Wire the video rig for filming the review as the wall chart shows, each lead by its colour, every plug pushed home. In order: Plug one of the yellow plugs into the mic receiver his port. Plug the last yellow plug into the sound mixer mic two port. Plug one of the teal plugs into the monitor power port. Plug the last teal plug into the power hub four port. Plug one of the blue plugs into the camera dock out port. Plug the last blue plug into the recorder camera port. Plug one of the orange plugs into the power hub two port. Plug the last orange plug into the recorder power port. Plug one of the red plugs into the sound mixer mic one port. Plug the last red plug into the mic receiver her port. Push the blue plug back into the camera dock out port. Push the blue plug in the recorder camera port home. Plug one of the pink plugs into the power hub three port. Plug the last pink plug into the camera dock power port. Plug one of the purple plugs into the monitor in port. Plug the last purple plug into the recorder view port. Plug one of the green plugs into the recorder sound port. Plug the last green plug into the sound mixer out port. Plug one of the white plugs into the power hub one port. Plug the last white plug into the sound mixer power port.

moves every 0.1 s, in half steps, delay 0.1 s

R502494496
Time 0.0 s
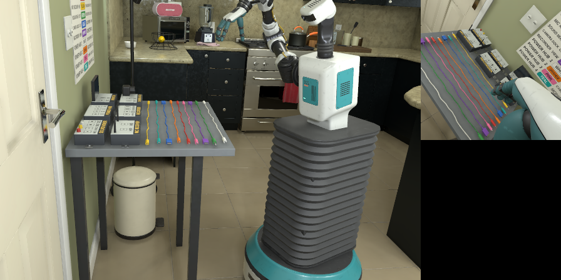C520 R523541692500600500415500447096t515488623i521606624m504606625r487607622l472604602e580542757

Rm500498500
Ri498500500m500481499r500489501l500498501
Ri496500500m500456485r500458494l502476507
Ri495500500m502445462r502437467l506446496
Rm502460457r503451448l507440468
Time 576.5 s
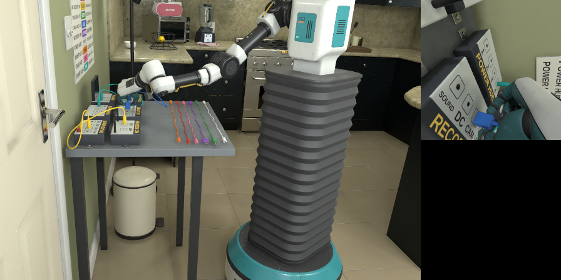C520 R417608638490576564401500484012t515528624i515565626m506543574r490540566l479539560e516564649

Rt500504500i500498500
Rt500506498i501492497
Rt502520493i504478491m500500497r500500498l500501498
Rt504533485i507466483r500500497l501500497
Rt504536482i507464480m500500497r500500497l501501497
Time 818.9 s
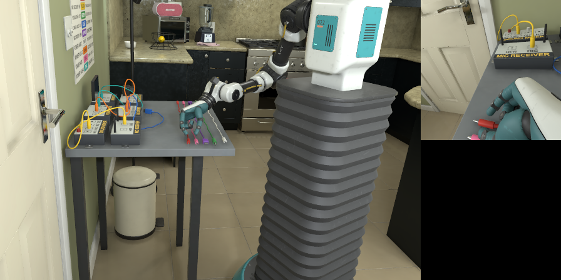C520 R486615581509568427401500489011t515529624i515565625m507544574r490540566l478539560e570574667

hold
hold
R494510492
R490520487
R490524487500502500500
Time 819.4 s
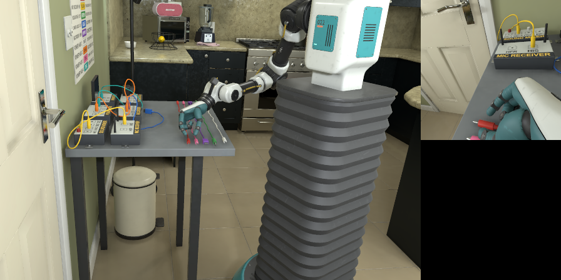C520 R485617580509568427401500488011t515529624i515565625m507544574r490540566l478539560e570574666

R493518490
R496516495
R498510497
R499510498
R500508497
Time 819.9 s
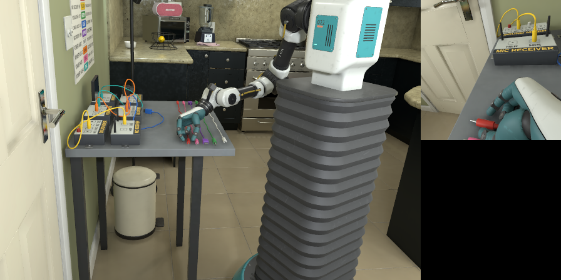C520 R484621579508568427401500489011t515529624i515565625m507544574r490540566l478539560e571579661

R502506499
hold
Rt499500500
hold
Rt498500500
Rt499504500i500495500
hold
Rt499504500i500495500
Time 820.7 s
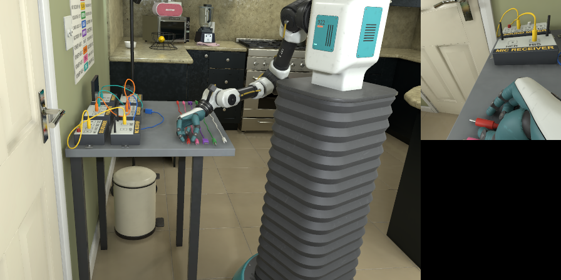C520 R484622579508568427401499489010t516529624i515564626m507544574r490540566l478539560e571579661

Rt499504500i501494500
Rt499504500i501494500
Rt499505500i501493500
Rt498501499i500497499
Rt499505498i501493497m500500499l500500499
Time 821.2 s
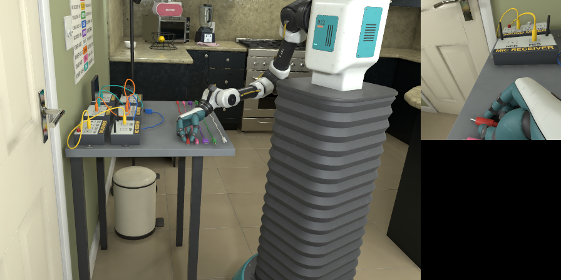C520 R484622579508568427401499489002t517534625i516558627m507544574r490540566l478539560e571579661

Rt499510496i501489495m500500497r500500497l501500497
Rt500514496i502487495
Rm500500497r500500497l501501497
Rm500500497r500500497l501500498
R500502497t499512496m500500497r500500497l500500498
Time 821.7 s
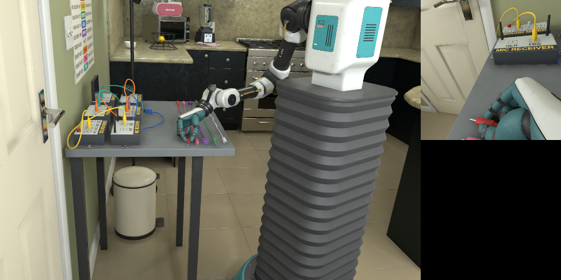C520 R484622579508568427401500489000t517535624i517556625m507544571r490540563l479540557e571579661

R500498497m500500497r500500497l500500498
R500492497
R500488497m500500497r500501497l500501498
R500484497t500508497i501491497m500500497l500501498
R500480497t500505498i500495498m500500497
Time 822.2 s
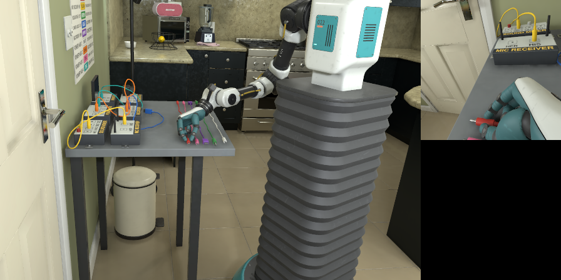C520 R484621579508568427401500489000t516535624i517556625m507544567r491540559l479540554e571579661

R500482497m500500499r499502500
R500488497t501505499
Rm500500501l500500501
hold
hold
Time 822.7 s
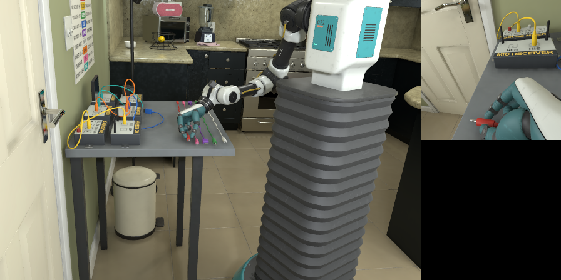C520 R484618579508568427401500489001t516534624i516557625m507544565r490542558l478541552e570578662

R499502498
R499506498
R499508498
R500510497
R500510497
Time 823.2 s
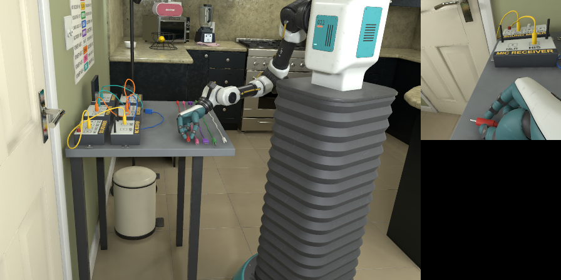C520 R484619579508568427401500489001t516534624i516557625m507544565r490542558l478541553e571578662

R500508497
hold
hold
hold
Rt501503499i500498499
Rt499500500i500499500
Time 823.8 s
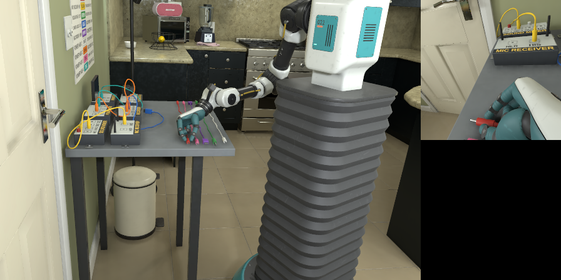C520 R484621579508568427401500489001t516534624i516557625m507544565r490542558l478541553e571579661

Rt500498500i500502500
Rt500496500i500504500
Rt500495500i499505500
Rt500497500i499505500m500500502r500500502l500500501
Rm500499505l500499504
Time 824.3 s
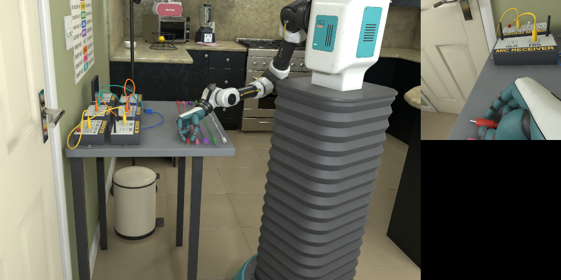C520 R484621579508568427401500489007t516530624i516561625m507544565r490542558l478541553e571579661

Ri500502500m500499505r500497504
Rm499500505r500498504l500500503
R500494497m500499503r500499505l501500502
R500490497m500500502
R502486499m500500502
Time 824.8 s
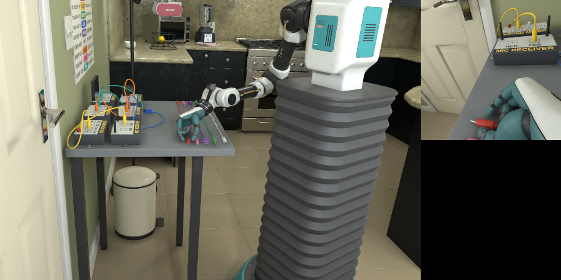C520 R484621579508568427401500489010t516529624i515564625m506543572r490540564l478540558e571579661

R502488499l500499501
hold
hold
hold
R498500497501498502500l501500501
R498502497501494502500
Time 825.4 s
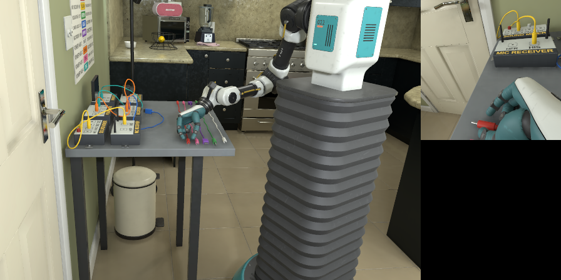C520 R484619579508568427401500489010t516529624i515564625m506543574r490540566l478539559e571578662

R499506498
R499508498500496500500
R502510499
R500508497
hold
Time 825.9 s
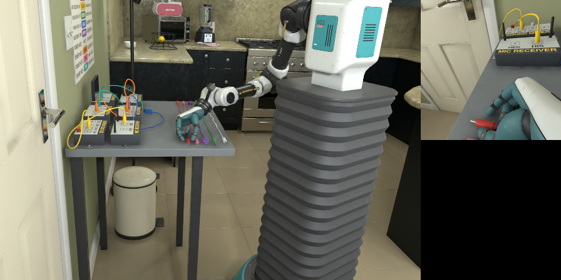C520 R483621579510568428401499486010t516529624i515564625m506543574r490540566l479539560e569578662

R502502499t499500500
Rt498500500
hold
Ri499500500
Rt498504500i500496500
hold
Rt499505500i501495500
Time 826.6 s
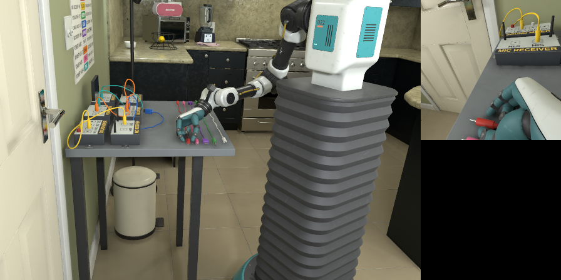C520 R484622579510568427401499486008t516531625i515563626m506543574r490540566l479539560e570578662

Rt498505500i500495500
Rt498505500i500495500
Rt498505500i500495500
Rt499504499i501496499
Rt499508497i501492497m500500498r500500498l500500498
